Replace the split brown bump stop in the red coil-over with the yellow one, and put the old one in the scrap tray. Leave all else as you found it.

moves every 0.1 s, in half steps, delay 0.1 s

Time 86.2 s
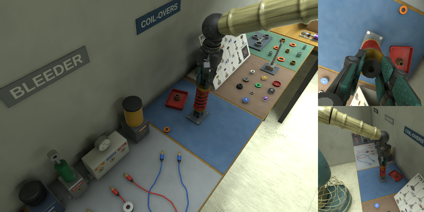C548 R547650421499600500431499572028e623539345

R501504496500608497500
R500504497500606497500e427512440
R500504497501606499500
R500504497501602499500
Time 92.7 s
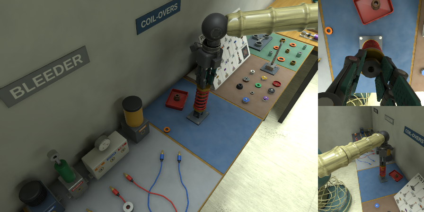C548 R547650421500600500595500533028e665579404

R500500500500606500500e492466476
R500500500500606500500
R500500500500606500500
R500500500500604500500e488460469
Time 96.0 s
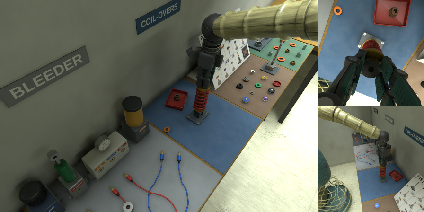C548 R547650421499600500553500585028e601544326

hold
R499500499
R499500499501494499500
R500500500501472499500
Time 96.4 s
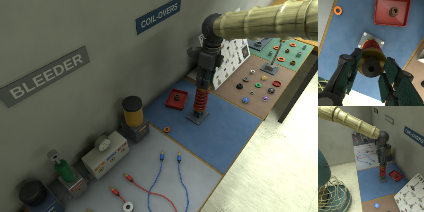C548 R547650421500600500552500585040e601544325

R500500500499448499500e538486533
R500500500499422499500
R501500501499404501500
R500498500499396501500
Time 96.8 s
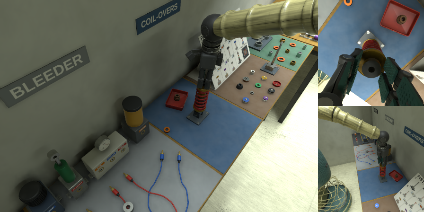C548 R547650421500600500509500600040e611541334

R500498500500396500500e569492561
R500500500500396500500
R499500499499396499500
R499498499499394499500e565506568
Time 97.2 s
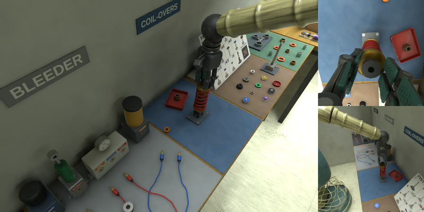C548 R547650421500600500435500576040e625540347

R499500499499396501500
R501500501499396501500
R503500500500396500500
R499498499500396500500e556526566
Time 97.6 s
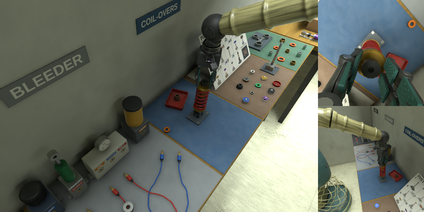C548 R547650421500600500400500506040e638543362

R499500499499396499500
R500502500499396499500
R499500499500396500500e548538563
R500498497500396500500
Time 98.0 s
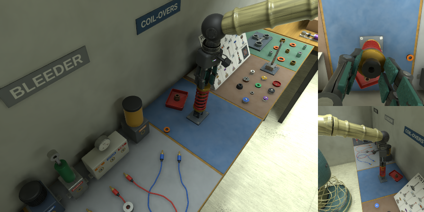C548 R547650421500600500426500433040e649550376

R501500501499396501500
R500500500497396500500
R499500499499394499500e530546553
R499500499500394500500
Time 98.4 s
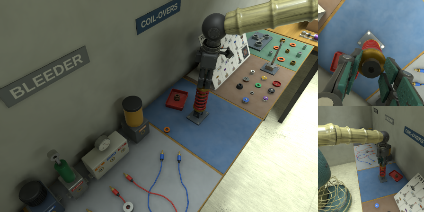C548 R547650421500600500496500400040e657559387

R500502500500396500500
R500500497500396500500e523544540
R500498497500396500500
R500500500500396500500
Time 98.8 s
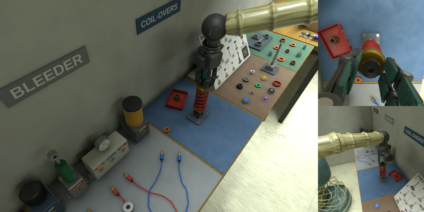C548 R547650421500600500569500427040e662568396

R499500499500396500500e514542535
R499502499500394500500
R500502500499394499500
R501500499499396499500e509538525
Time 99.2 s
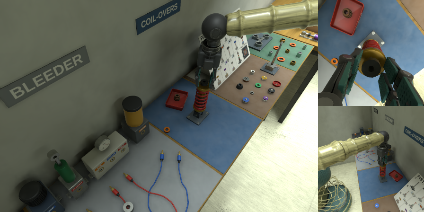C548 R547650421500600500600500499040e664577403

R499498499500396500500
R499500499500396500500
R499500499500396500500e506534522
R500500497500412500500
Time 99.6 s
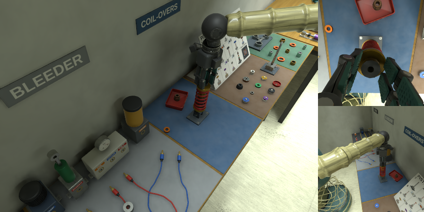C548 R547650421500600500571499570040e666584408

R500500500500434500500
R500500500500464500500
hold
hold
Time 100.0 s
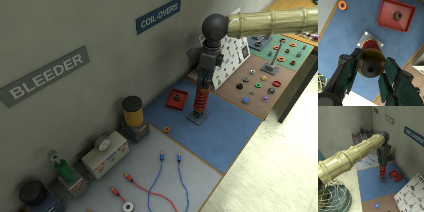C548 R547650421500600500537500593040e666587409

R501500499500500500460
hold
R499498499
hold
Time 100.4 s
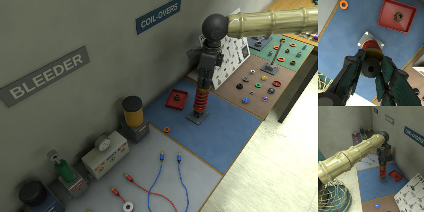C548 R547650421500600500537500593028e666587409

R499498499500504500500
R499498499500526500500
R499498499500554500500e498490493
R499498499500578500500
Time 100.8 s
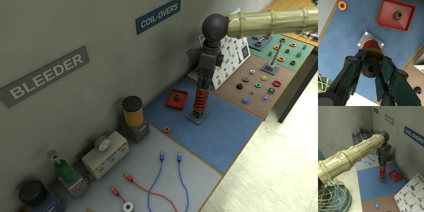C548 R547650421500600500550500587028e666585408

R500498500500596500500
R500498500500604500500e494468480
R500498500500606500500
R500498500500604500500
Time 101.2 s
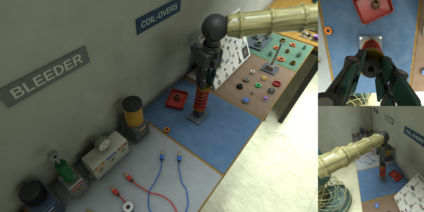C548 R547650421500600500595500532028e664579404

R500498500500604500500e491464475
R500498500501606501500
R500498500503606500500e488460469
R500498500501606499500
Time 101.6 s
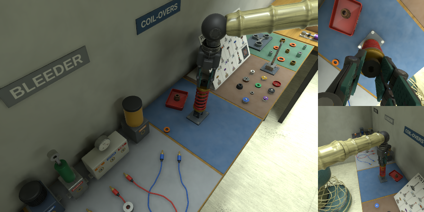C548 R547650421500600499589500455028e662571398

R500498500500606500500
R501498499500604500500e482458461
R501498499501606499500
R501498499501606499500e474456457
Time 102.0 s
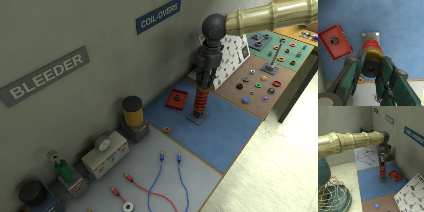C548 R547650421499600499530500405028e658561390

R501498499501606499500
R501498499501604499500
R501498499500604497500e463460446
R501498499500606497500
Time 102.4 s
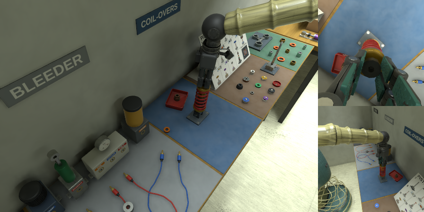C548 R547650421499600500453500412028e652552379

R501498499501606499500
R500498497501604499500e455464439
R500498497500604500500
R500500497500606500500
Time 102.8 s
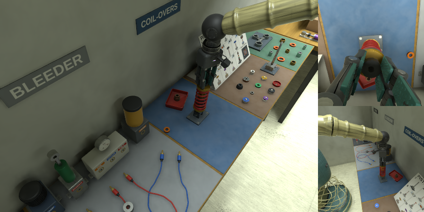C548 R547650421499600500404499472028e642545366

R500500497501606499500
R500500497501606499500e439480433
R500500497501604499500
R500500497501604499500
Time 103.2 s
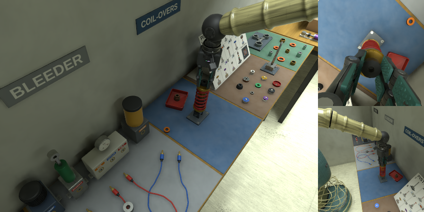C548 R547650421499600500413499550028e629540352

R500500497501604499500e432496435
R500500497501604499500
R500500497500606500500
R499500499501606499500
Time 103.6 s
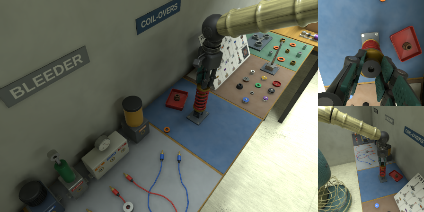C548 R547650421499600500475500597028e615540338

R499500499500600497500e433516443
R499500499501584499500
R499500499501566499500
R500500500500538500500
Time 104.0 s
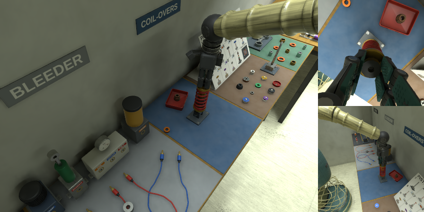C548 R547650421500600500543500590028e603543327

hold
hold
R499500499500500500511
hold
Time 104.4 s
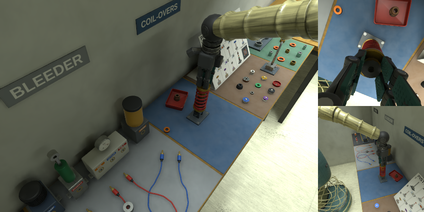C548 R547650421500600500552500585028e602544327

hold
hold
R501498499500496500500
R500498500500474500500
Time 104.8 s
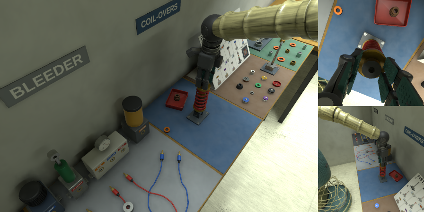C548 R547650421500600500552500585039e602544327

R500500500500446500500
R501500501500422500500e554482545
R501500499500404500500
R500498500500396500500
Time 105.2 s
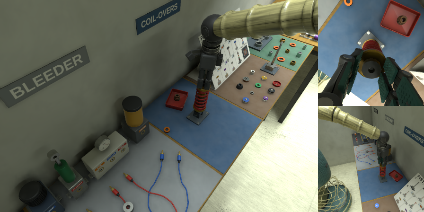C548 R547650421500600500509500600039e612540335

R500498500500396500500e569494564
R500500500499396499500
R501500501497396500500
R500500500499396501500
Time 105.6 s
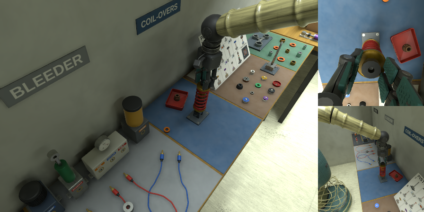C548 R547651421500600500435500576039e626540349

R499498499500394500500e566512567
R500498497500396500500
R500500500500396500500
R500502500499394499500
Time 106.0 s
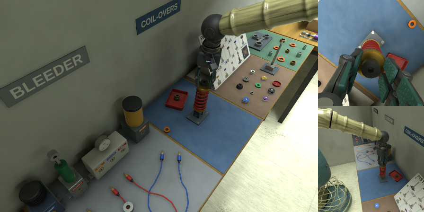C548 R547650421500600500401500516039e636542360

R499500499499396499500e553532569
R500500500499396501500
R501500501499396501500
R501500499500396500500
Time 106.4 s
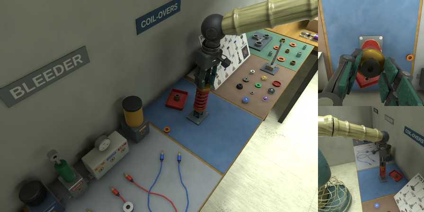C548 R547650421500600500426500433039e650551377

R497500497500394500500e536544555
R499500499499396499500
R501500501499396499500e530546550
R499500499500396500500
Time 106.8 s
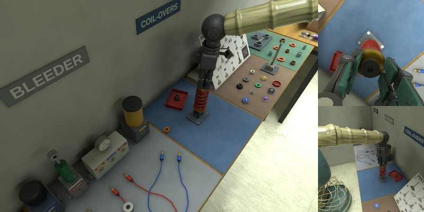C548 R547650421500600500496500400039e657560388

R500500497500396500500
R500500497500394500500e523544543
R500500500500394500500
R500502500500396500500
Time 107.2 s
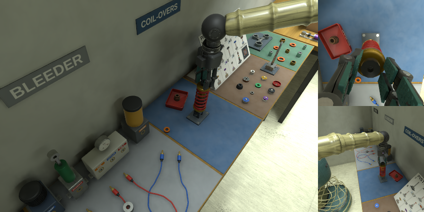C548 R547650421500600500569500428039e662569397

R499500499500396500500e514542532
R499498499500396500500
R500500500499396499500
R501500499499394499500e508540527
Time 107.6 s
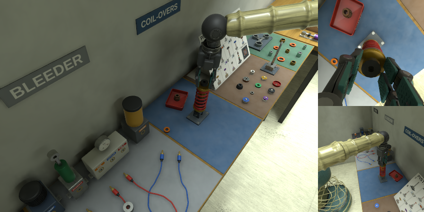C548 R547650421500600500600500498039e664577403

R499500499500394500500
R499500499500396500500
R499500499500398500500e505534521
R499500499500414500500
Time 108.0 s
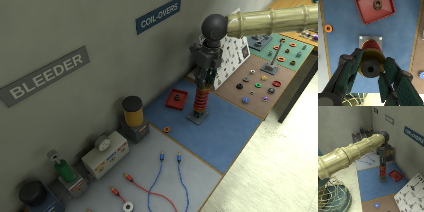C548 R547650421500600500577500563039e665583407

R500500500500434500500
R501500499500462500500
hold
hold
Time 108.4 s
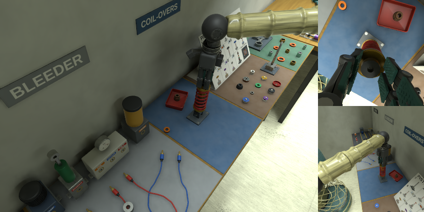C548 R547651421500600500537500593039e666588410

R499500499500500500461
hold
R499498499
hold
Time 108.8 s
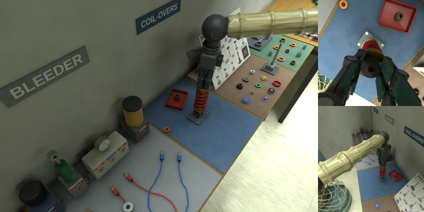C548 R547651421500600500537500593028e666588409

R500498500500506500500
R500498500500528500500
R500498500500552500500e498488493
R499498499500578500500
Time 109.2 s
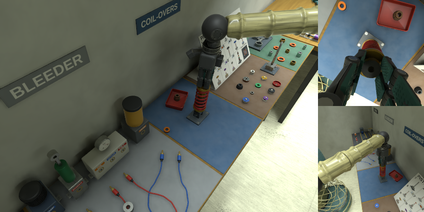C548 R547651421500600500550500587028e666586409

R500498500500596500500e495474485
R500498500500604500500
R500498500500606500500
R500498500500606500500e494466478
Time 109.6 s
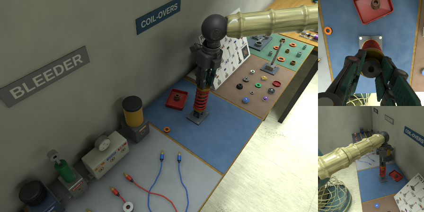C548 R547651421500600500595500533028e664579404

R500498500500606500500
R500498500501606501500
R500498500501604501500e489462471
R500498500500604500500
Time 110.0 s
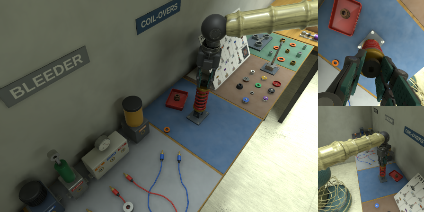C548 R547651421500600499589500455028e662571399

R500498500501604499500
R501498499501606499500e482458464
R501498499501606499500
R501498499501604499500
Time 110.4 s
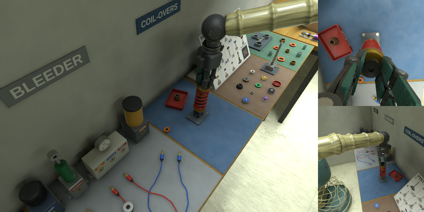C548 R547651421500600499530499404028e659562391

R501498499501604499500e471456452
R501498499501606499500
R501498499501606499500
R501498499501604499500e461458445
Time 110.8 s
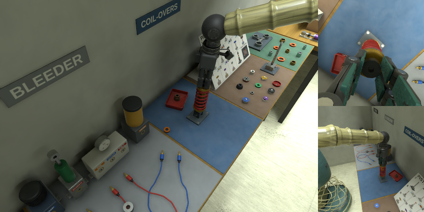C548 R547651421499600500452499412028e652553380

R500498497501604499500
R501498499500606497500
R500498497499606499500e451468438
R500498497501604499500
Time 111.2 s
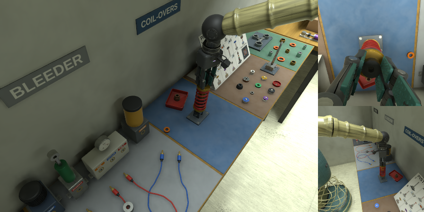C548 R547651421499600500404499473028e642545367

R500498497501604499500e444474434
R500498497501604499500
R500498497501604499500
R500498497501604499500e437488433
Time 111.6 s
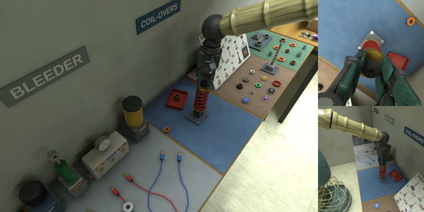C548 R547651421499600500413499549028e630540353

R500498497501606499500
R500500497501606499500
R500500497501604499500e431504436
R499500499501604499500
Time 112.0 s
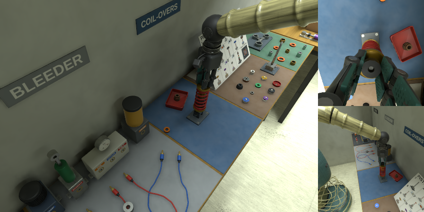C548 R547651421499600500475500597028e616540339

R499500499501602499500
R499500499501590499500
R501500499501568499500
R501500499500540500500e478506482
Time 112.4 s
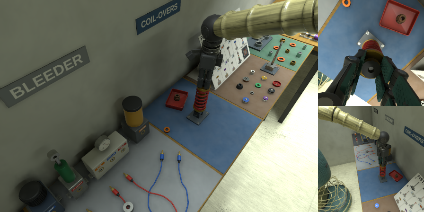C548 R547651421500600500542500591029e604543328

hold
hold
hold
R501500499500504500522
